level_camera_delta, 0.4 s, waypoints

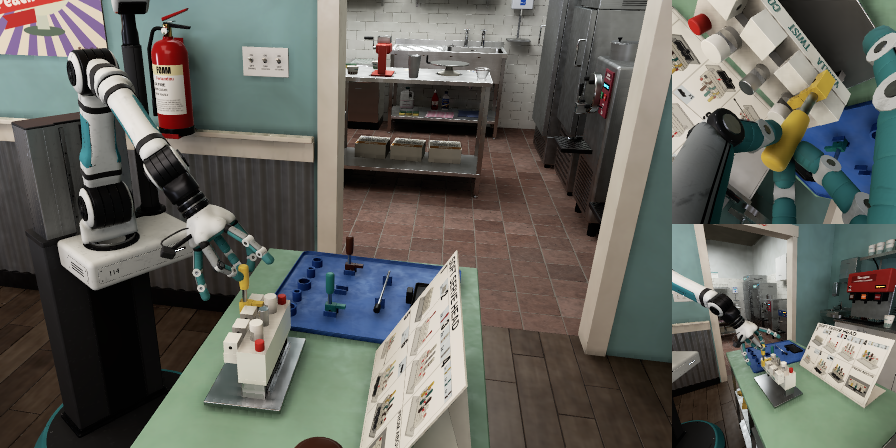R -185 550 1042, 57 81 -17, 28 0 96, 17, tips 0 -16 145, 89 -29 145, 9 13 146, -10 14 146, -89 -29 145. Camera 756, 0 39 92, 100 -1 0

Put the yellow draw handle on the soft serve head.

R512501499500500500485t500509495i500500500m497494497r504493496l499500500
